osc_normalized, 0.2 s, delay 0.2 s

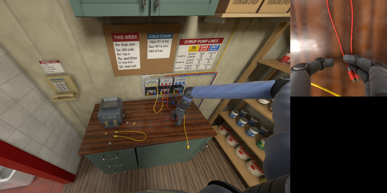R 660 -386 924, 2 10 -99, 99 -10 1, 31, tips 0 -22 159, 15 21 160, -15 41 178. Base. Camera 141 -20 1734, 75 -10 -65, -13 -99 0

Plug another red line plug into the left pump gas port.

[-0.059, -0.004, -0.003, 0.000, 0.000, 0.000, 0.61, 0.000, 0.000, 0.000, 0.000, 0.000, 0.000, 0.000, -0.008, -0.006, 0.000, 0.000, 0.000]
